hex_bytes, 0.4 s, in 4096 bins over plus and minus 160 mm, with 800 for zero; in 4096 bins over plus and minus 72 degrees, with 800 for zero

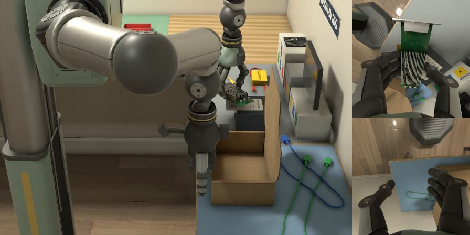R 45 755 1038, 0 100 0, 4 0 100, 73, tips 0 -46 145, 23 44 147, 0 44 147, -23 44 147. L 153 813 1574, -1 100 0, 84 1 54, 49, tips 0 34 145, 23 -33 147, 0 -33 147, -23 -33 147. Base. Camera 943, -1 50 86, 100 2 0

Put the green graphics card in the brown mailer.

8027FB8008008008006B08008008008008008008008008008008008004005548287F2804AC2BA4800800800800800800800800800800800800800800800
